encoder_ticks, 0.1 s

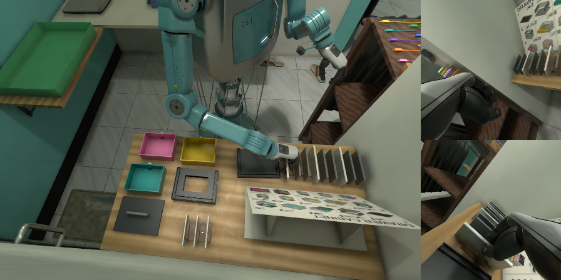R joints 21 26 -34 80 57 -37 -34, 497 -138 61, 17 17 -97, 68 69 24, 5, tips 15 35 125, 21 55 126, 4 55 126. L joints 12 12 -35 132 -19 -106 41, 390 152 227, 8 7 -99, -96 -25 -9, 16, tips 15 -31 124, 21 -62 125, 4 -62 125. Torso joints 420. Base. Camera 601 -555 878, -40 26 -88, 63 77 -6
2292,2342,1656,2961,2698,1629,1663,5,15,35,125,21,55,126,4,55,126,2185,2184,1652,3555,1827,845,2518,16,15,-31,124,21,-62,125,4,-62,125,420,0,0,2048

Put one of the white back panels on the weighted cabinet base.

2295,2342,1656,2965,2682,1615,1681,0,16,52,119,20,48,122,4,50,123,2185,2184,1652,3555,1827,845,2518,16,15,-31,124,21,-62,125,4,-63,125,420,0,0,2048
